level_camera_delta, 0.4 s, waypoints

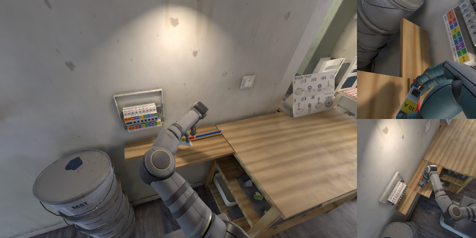R 16 562 532, 15 99 -3, -92 15 37, 40, tips 13 12 104, 18 65 105, 3 65 105. Base. Head -17 38. Camera 1526, 0 62 78, 100 0 0

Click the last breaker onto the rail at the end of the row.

R470464498519459462486t501513498i500492499m500495499 B500500500 E501500
